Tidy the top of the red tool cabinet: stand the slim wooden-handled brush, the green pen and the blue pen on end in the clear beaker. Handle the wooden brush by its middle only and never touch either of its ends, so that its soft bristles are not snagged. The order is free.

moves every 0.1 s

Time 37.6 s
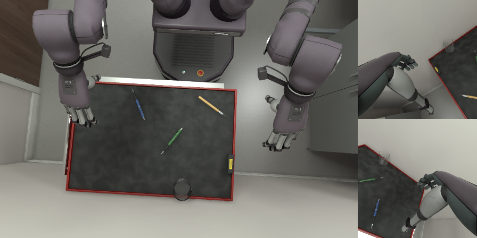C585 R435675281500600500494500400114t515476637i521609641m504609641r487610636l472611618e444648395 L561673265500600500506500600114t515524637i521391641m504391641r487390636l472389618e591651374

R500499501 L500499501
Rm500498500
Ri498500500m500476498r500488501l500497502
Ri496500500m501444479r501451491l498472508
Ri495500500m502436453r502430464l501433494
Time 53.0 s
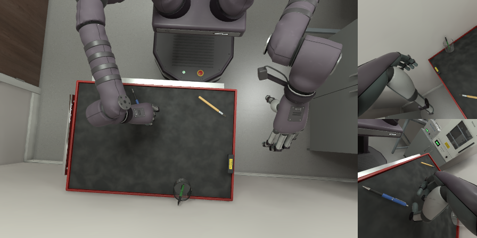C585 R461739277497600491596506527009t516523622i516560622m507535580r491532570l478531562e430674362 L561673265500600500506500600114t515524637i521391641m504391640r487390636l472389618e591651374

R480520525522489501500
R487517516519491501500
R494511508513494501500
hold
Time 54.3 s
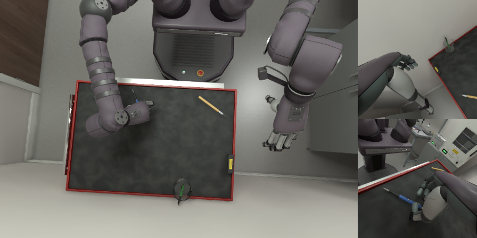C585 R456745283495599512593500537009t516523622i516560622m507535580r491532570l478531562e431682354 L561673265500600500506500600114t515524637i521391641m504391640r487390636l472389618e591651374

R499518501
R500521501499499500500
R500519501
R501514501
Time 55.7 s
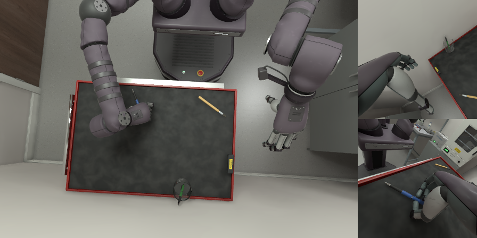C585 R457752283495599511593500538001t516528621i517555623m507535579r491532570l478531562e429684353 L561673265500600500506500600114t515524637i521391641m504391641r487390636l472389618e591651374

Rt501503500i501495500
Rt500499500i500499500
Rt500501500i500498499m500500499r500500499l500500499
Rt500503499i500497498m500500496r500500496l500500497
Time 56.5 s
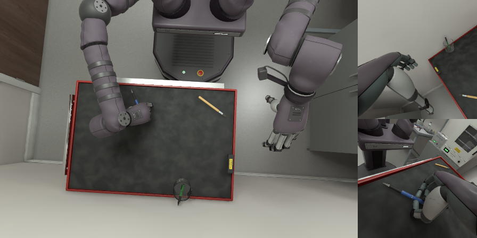C585 R456752283495599511593500538000t517530621i517551622m507535573r491533564l478532558e429684353 L561673265500600500506500600114t515524637i521391641m504391640r487390636l472389618e591651374

R502487498m500500496r500501497l500501497
R506476491499500499500t500504499i500497499m500501497r500501497
R511466483496500499500i500496499m500501498l500501498
R516459472489501497500m500502498r500502498l500501498
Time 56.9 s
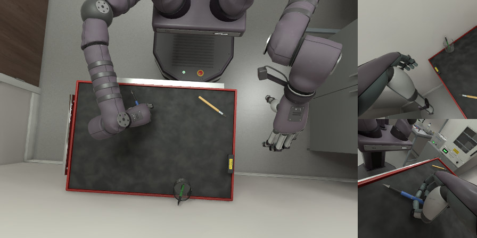C585 R458747280496599510593500538000t516530621i517551623m507536569r491534560l478533555e432684352 L561673265500600500506500600114t515524637i521391641m504391640r487390636l472389618e591651374

R519456464483502495500
R522456459478503493500
R524458456476503492500
R525460454475503493500e510498496
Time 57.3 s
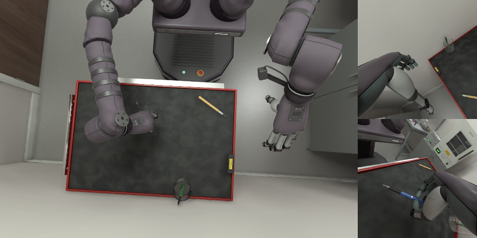C585 R464734267502599490594501535000t516530621i517551623m507537568r491536559l478534553e436682351 L561673265500600500506500600114t515524637i521391641m504391640r487390636l472389618e591651374

R526462452474502493500
R526464451474502493500
R527466451474503492500
R528467450474503492500
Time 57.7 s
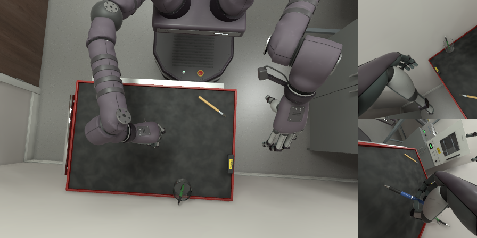C585 R473722250509592463595503532000t516530621i517551623m507537568r491536559l478534553e440682348 L561673265500600500506500600114t515524637i521391641m504391640r487390636l472389618e591651374

R527468449474503492500
R528469448474503492500
R528472448474503492500
R528473448473503492500
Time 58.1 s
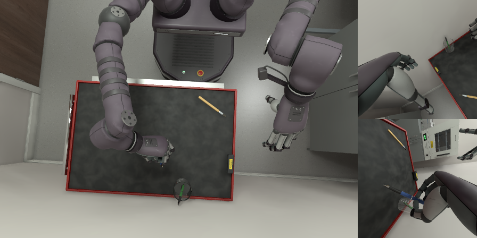C585 R482712232515578439596503528000t516530621i517551623m507537568r491536559l478534553e446684345 L561673265500600500506500600114t515524637i521391641m504391640r487390636l472389618e591651374

R529475449473503492500
R529476449473503492500
R529479449474503493500
R528484452474503493500
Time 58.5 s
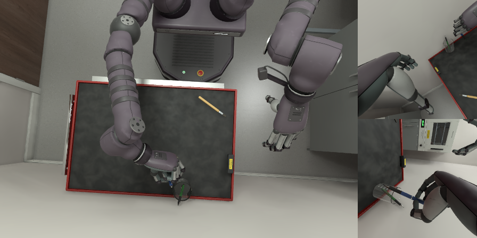C585 R491703214519556420597502525000t516530621i517551623m507537568r491536559l478534553e455689339 L561673265500600500506500600114t515524637i521391641m504391640r487390636l472389618e591651374

R526490457474503493500
R519496465476503493500
R512500472479503494500
R506502482486502496500
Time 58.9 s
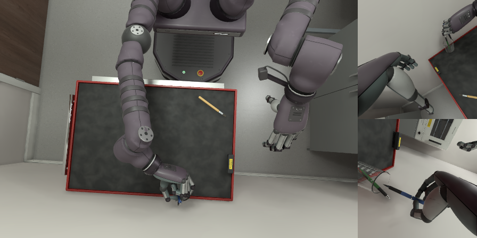C585 R498699201520533408598501521000t516530621i517551623m507537568r491536559l478534553e461695335 L561673265500600500506500600114t515524637i521391641m504391640r487390636l472389618e591651374

R503502491492501498500
hold
hold
hold
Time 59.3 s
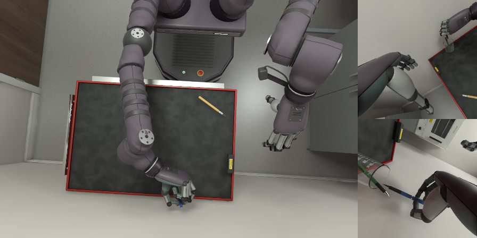C585 R499699198520526405598500520000t516530621i517551623m507537568r491536559l478534553e461697334 L561673265500600500506500600114t515524637i521391641m504391640r487390636l472389618e591651374

hold
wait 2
R499500504
hold
hold
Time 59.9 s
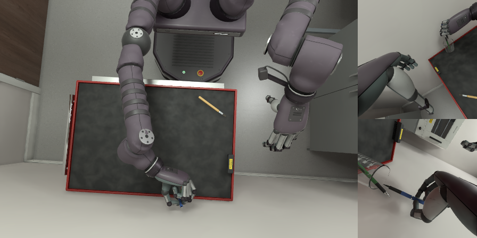C585 R499700198520526405598500520000t516530621i517551623m507537568r491536559l478534553e460697335 L561673265500600500506500600114t515524637i521391641m504391640r487390636l472389618e591651374

hold
hold
hold
R501503503501500499500
R502510504503501498500
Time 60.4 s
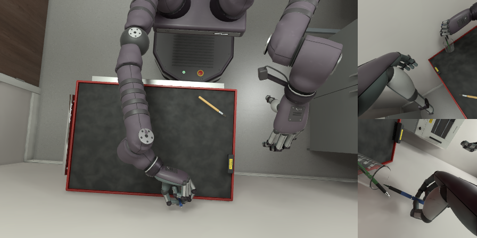C585 R499700198520526406598500520000t516530621i517551623m507537568r491536559l478534553e459697335 L561673265500600500506500600114t515524637i521391641m504391640r487390636l472389618e591651374

R501523505505501497500
R500535506505501497500
R498543507504501498500
R498547508
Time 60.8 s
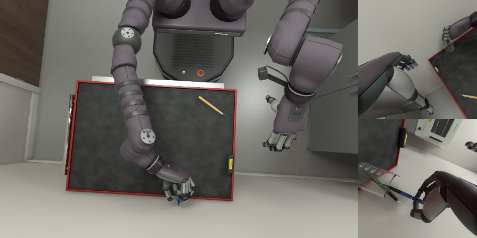C585 R499711200519530407598496519000t516530621i517551623m507537568r491536559l478534553e452698336 L561673265500600500506500600114t515524637i521391641m504391640r487390636l472389618e591651374

R498543509
R499538508
R499528506
R500519504
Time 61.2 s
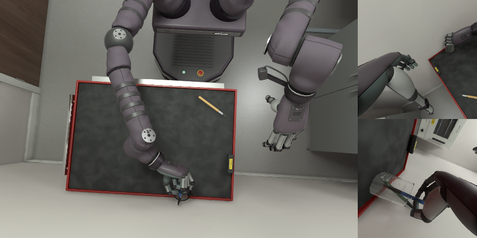C585 R499723201519531407598496519000t516530621i517551623m507537568r491536559l478534553e444702337 L561673265500600500506500600114t515524637i521391641m504391640r487390636l472389618e591651374

R500510503
hold
hold
hold
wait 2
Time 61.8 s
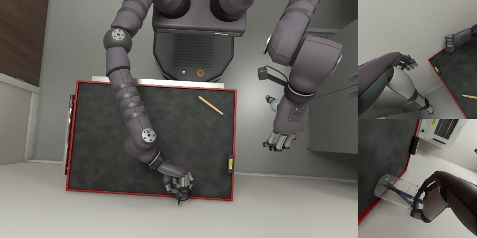C585 R499725202519531407598496519000t516530621i517551623m507537568r491536559l478534553e443703337 L561673265500600500506500600114t515524637i521391641m504391640r487390636l472389618e591651374

hold
R500498500
hold
hold
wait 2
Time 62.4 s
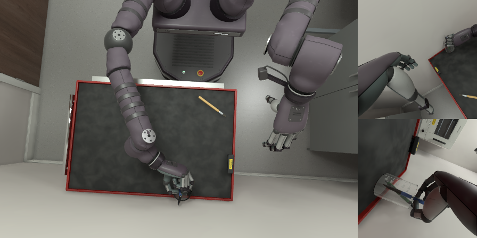C585 R499725201519531407598496519000t516530621i517551623m507537568r491536559l478534553e444703337 L561673265500600500506500600114t515524637i521391641m504391640r487390636l472389618e591651374

R500499502t501502500i501498499
R500499503t500499500i500499500
Rt500498500i500502500
Rt499496501i499504500
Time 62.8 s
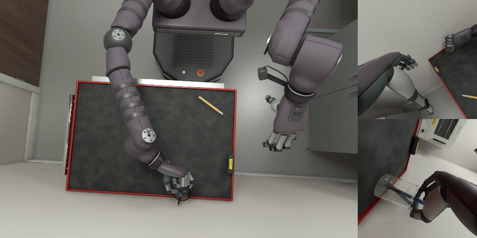C585 R499725202519531407598496519001t516528622i517552623m507537568r491536559l478534553e443703337 L561673265500600500506500600114t515524637i521391641m504391640r487390636l472389618e591651374

Rt499492500i499510499m500499503r500499503l500499502
Rt499495500m500499507r500498506l500498505
Rt500499499i499504499m500499507r500498507l500498506
Rm500499507r500498506l500499506
